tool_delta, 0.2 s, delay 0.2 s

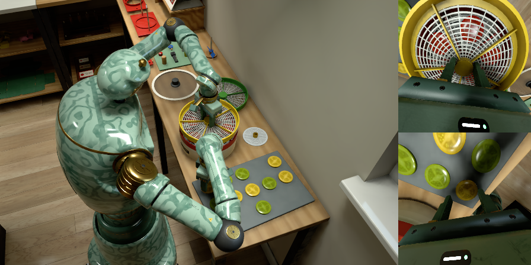R 34 1058 699, 0 100 1, -45 1 -89, 61. L 33 963 921, 0 100 1, -61 -1 80, 40. Base. Camera 1107, 0 75 67, 100 0 0

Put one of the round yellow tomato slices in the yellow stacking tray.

R500503509 L500500505500500500486 B500500500
